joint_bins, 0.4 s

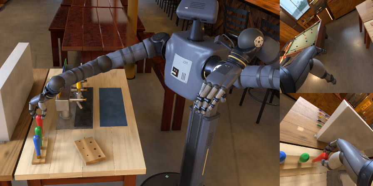R joints 68 24 -63 51 28 -79 75, 733 -316 159, 0 0 -100, 65 -76 0, 23, tips 16 27 124, 24 66 125, 6 65 125, -9 40 61, -20 39 55. L joints 28 110 6 107 108 -81 19, 403 440 528, 0 0 -100, -100 0 0, 96, tips 15 12 123, 21 -106 124, 4 -106 125, -13 -107 122, -28 -104 102. Torso joints 773. Base. Camera 1055 953 969, -52 -71 -47, -82 56 6

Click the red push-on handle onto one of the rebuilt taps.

137 149 138 167 138 105 109 23 128 128 128 128 128 128 128 128 128 128 128 126 128 128 126 128 128 128 128 128 128 128 255 128 128 128 128 128 128 128 128 128 128 128 128 128 128 128 128 128 128 128
